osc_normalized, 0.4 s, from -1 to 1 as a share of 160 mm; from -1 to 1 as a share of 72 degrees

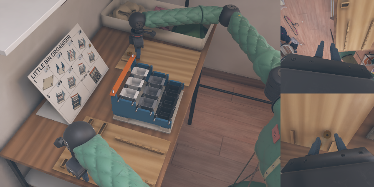R 678 -693 57, 0 0 -100, -16 99 0, 46. L 841 133 226, 0 0 -100, -62 -79 -1, 22. Camera 679 604 1105, -1 -69 -73, -100 2 0

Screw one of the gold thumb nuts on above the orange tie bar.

[0.002, 0.003, -0.178, 0.000, 0.000, 0.000, 0.17, 0.000, -0.001, 0.000, 0.000, 0.000, 0.000, 0.61]
